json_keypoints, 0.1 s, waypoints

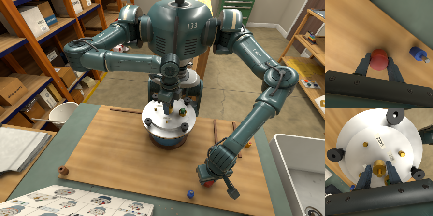R 341 3 198, 0 0 -100, -95 30 0, 36. L 553 194 35, 0 1 -100, 33 -94 -1, 40. Base. Camera 774 51 676, -67 -12 -74, -16 99 -1
{"right": {"points": [341.1, 3.3, 317.8, 367.4, -5.3, 197.7, 314.2, 11.7, 197.9]}, "left": {"points": [553.4, 192.7, 154.7, 563.0, 165.3, 34.4, 543.1, 222.0, 34.9]}, "base": [0.0, 0.0, 0.000]}

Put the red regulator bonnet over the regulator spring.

{"right": {"points": [341.1, 3.8, 317.7, 352.9, -15.2, 197.7, 328.6, 22.1, 197.6]}, "left": {"points": [552.5, 193.0, 155.8, 562.1, 167.0, 35.7, 544.3, 220.2, 35.9]}, "base": [0.5, 0.0, 0.000]}
